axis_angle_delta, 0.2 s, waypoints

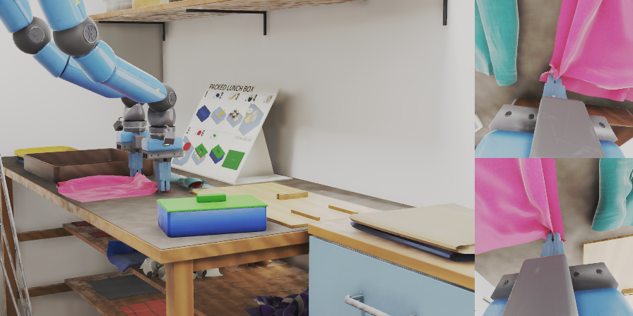R 495 -55 21, 1 0 -100, 100 -10 1, 3. L 530 174 19, 0 0 -100, -99 10 0, 2. Base. Camera -421 -1777 344, 55 83 -13, 83 -55 -1

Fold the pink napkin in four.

right position: 0.0 0.0 -0.3; rotation: -0.77 0.64 0.06 0.2; gripper: 0.5
left position: 0.1 0.0 -0.1; gripper: 0.0
base: 0.0 0.0 0.0
